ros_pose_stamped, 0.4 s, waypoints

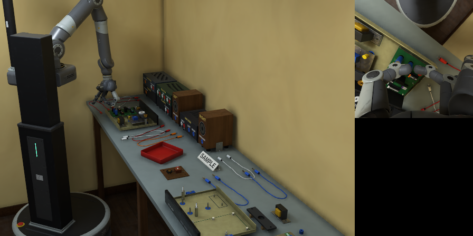R 393 -159 883, -2 -6 -100, 25 97 -6, 4, tips 0 -17 156, 30 122 160, 0 10 157, -30 118 163. Base. Camera -2005 -1589 1860, 87 35 -36, 37 -93 0
pose: {position: {x: 0.3931, y: -0.1588, z: 0.8831}, orientation: {x: -0.127, y: -0.992, z: 0.030, w: 0.004}}
gripper: {position: 0.0041}
thumb: {thumb_x: 0.0000, thumb_y: -0.0174, thumb_z: 0.1562}
index: {index_x: 0.0303, index_y: 0.1219, index_z: 0.1595}
middle: {middle_x: 0.0000, middle_y: 0.0100, middle_z: 0.1567}
ring: {ring_x: -0.0303, ring_y: 0.1182, ring_z: 0.1627}
base: {forward: 0.0000, left: 0.0000, turn_left: 0.000}

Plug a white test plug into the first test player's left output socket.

pose: {position: {x: 0.4410, y: -0.1327, z: 0.8823}, orientation: {x: -0.443, y: -0.896, z: 0.010, w: 0.005}}
gripper: {position: 0.0143}
thumb: {thumb_x: 0.0000, thumb_y: -0.0203, thumb_z: 0.1584}
index: {index_x: 0.0303, index_y: 0.1251, index_z: 0.1567}
middle: {middle_x: 0.0000, middle_y: 0.0178, middle_z: 0.1602}
ring: {ring_x: -0.0303, ring_y: 0.1251, ring_z: 0.1573}
base: {forward: 0.0001, left: 0.0000, turn_left: 0.000}
